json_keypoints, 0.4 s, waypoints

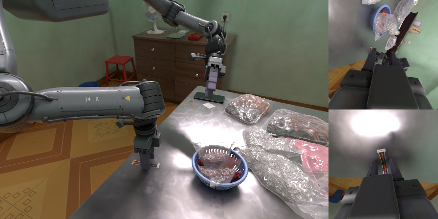R 365 -123 22, 0 0 -100, 23 -97 0, 36. L 493 124 197, 18 -85 -50, 24 -46 86, 40. Base. Camera 640 -540 526, -38 76 -52, 90 44 -1
{"right": {"points": [365.0, -123.2, 142.4, 358.6, -95.8, 22.4, 371.7, -150.5, 22.3]}, "left": {"points": [471.1, 225.6, 257.0, 500.2, 110.4, 222.7, 486.0, 137.8, 171.2]}, "base": [0.0, 0.0, 0.000]}

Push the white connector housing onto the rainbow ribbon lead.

{"right": {"points": [312.3, -133.1, 197.3, 349.0, -97.4, 85.2, 361.9, -152.2, 86.1]}, "left": {"points": [471.2, 225.3, 257.0, 500.3, 110.1, 222.7, 486.2, 137.4, 171.2]}, "base": [0.0, 0.1, 0.000]}
